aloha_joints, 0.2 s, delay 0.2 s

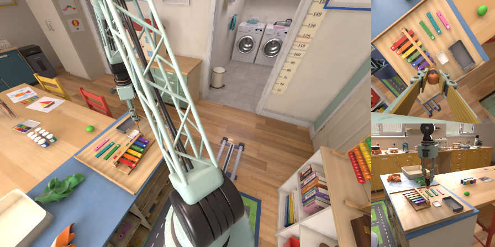R joints 31 39 109 0 32 103, 655 -383 1006, 0 -1 -100, 71 -70 1, 32. Torso joints 214. Camera 16 137 1648, 32 -65 -69, -90 -44 0
[0.548, 0.680, 1.902, -0.004, 0.553, 1.805, 0.18, 0.214]

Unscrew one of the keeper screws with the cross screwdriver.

[0.548, 0.683, 1.902, 0.000, 0.558, 1.153, 0.00, 0.214]
